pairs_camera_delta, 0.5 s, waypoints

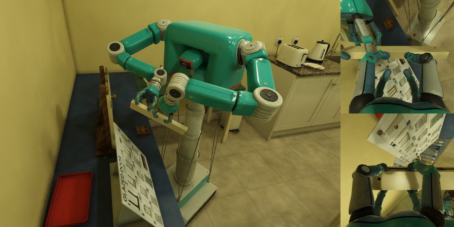R -129 -24 923, -36 76 -54, 83 0 -56, 63, tips 0 -37 122, 37 0 122, 0 39 123, -38 0 122. L -30 3 873, -27 46 85, 89 -21 40, 45, tips 0 29 123, 30 0 123, 0 -29 123, -30 0 123. Base. Camera 1585, 7 -83 -55

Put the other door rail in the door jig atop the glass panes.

R: position x=+0 y=+0 z=+0 rotation rx=-0.1 ry=+0.1 rz=-0.2 grip=-15 thumb thumb_x=+0 thumb_y=+25 thumb_z=-9 index index_x=-36 index_y=+3 index_z=-15 middle middle_x=-2 middle_y=-39 middle_z=-18 ring ring_x=+38 ring_y=+3 ring_z=-17 | L: position x=-7 y=+14 z=+38 rotation rx=+0.3 ry=-0.5 rz=+0.0 grip=+1 thumb thumb_x=+0 thumb_y=+0 thumb_z=+0 index index_x=+0 index_y=+0 index_z=+0 middle middle_x=+0 middle_y=+0 middle_z=+0 ring ring_x=+0 ring_y=+0 ring_z=+0 | base forward=+0 left=+0 turn_left=+0.0
